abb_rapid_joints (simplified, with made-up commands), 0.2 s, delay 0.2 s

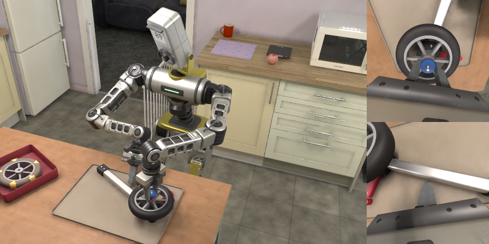R joints 61 19 -77 107 -153 89 72, 489 -3 29, 63 8 -78, 13 -99 0, 0. L joints 91 18 -84 52 -93 96 -71, 588 153 111, 0 -1 -100, -97 25 0, 33. Torso joints 399. Base. Camera 1440 645 1118, -76 -33 -56, -42 91 4
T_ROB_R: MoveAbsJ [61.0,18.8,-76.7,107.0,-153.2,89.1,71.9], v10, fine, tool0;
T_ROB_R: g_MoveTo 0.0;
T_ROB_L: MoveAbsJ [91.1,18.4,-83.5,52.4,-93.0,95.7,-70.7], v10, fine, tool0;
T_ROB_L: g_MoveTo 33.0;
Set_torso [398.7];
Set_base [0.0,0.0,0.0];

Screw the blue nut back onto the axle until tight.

T_ROB_R: MoveAbsJ [61.9,22.0,-75.8,102.4,-149.8,80.4,64.2], v150, fine, tool0;
T_ROB_L: MoveAbsJ [91.1,18.4,-83.5,52.6,-92.9,95.8,-71.3], v10, fine, tool0;
T_ROB_L: g_MoveTo 0.5;
